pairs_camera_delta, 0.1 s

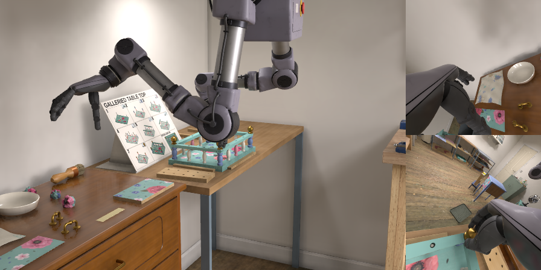R 67 30 2024, 1 97 23, 37 21 -91, 21, tips 15 27 125, 22 64 126, 5 63 126, -11 40 66, -27 38 59. L -343 -38 1434, -20 98 -6, 96 21 18, 96, tips 15 12 123, 26 -105 124, 5 -106 125, -16 -106 122, -40 -102 103. Base. Camera 604, -1 -97 -23

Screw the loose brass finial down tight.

R: position x=+0 y=+0 z=+1 rotation rx=+0.1 ry=+0.7 rz=+0.2 grip=-16 thumb thumb_x=+1 thumb_y=+13 thumb_z=-3 index index_x=-1 index_y=-8 index_z=-1 middle middle_x=+0 middle_y=-3 middle_z=-2 ring ring_x=+0 ring_y=+0 ring_z=-3 little little_x=+0 little_y=+0 little_z=-2 | L: position x=+0 y=+0 z=+0 | base forward=+0 left=+0 turn_left=+0.0
